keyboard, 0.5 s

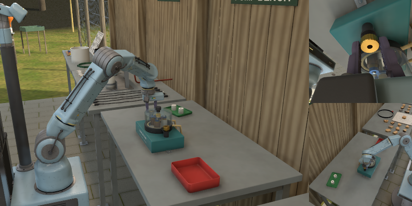R -38 553 1519, 0 100 0, 99 0 15, 29. Base. Camera 671, 0 32 95, 100 1 0

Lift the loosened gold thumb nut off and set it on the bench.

> d9 s10 q56 x10
